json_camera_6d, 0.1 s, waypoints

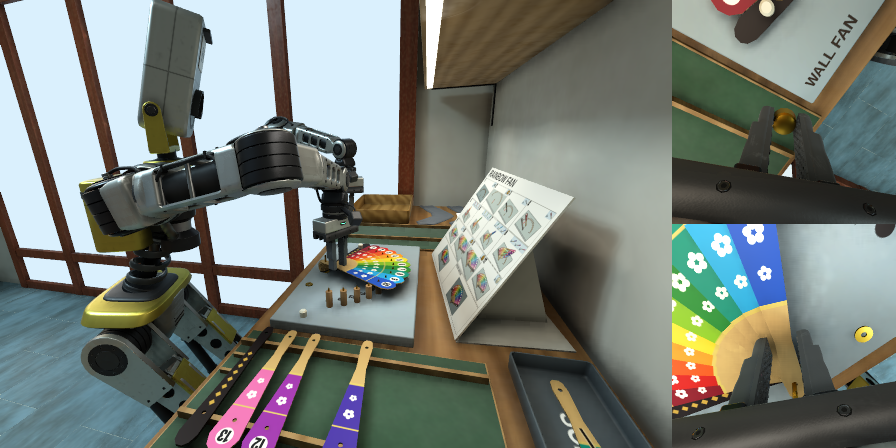R 5 97 778, 4 96 27, -72 22 -66, 24. L 34 -31 1010, 4 96 27, -100 4 0, 20. Base. Camera 1186, -4 -96 -27
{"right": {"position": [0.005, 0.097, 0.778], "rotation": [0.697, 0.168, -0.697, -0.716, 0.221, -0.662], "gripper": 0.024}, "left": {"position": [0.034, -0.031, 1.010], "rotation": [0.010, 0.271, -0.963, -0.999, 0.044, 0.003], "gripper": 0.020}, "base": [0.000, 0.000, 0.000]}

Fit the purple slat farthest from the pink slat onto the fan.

{"right": {"position": [0.004, 0.082, 0.774], "rotation": [0.697, 0.169, -0.697, -0.716, 0.221, -0.662], "gripper": 0.024}, "left": {"position": [0.034, -0.031, 1.010], "rotation": [0.007, 0.272, -0.962, -0.999, 0.045, 0.006], "gripper": 0.000}, "base": [0.000, 0.000, 0.001]}
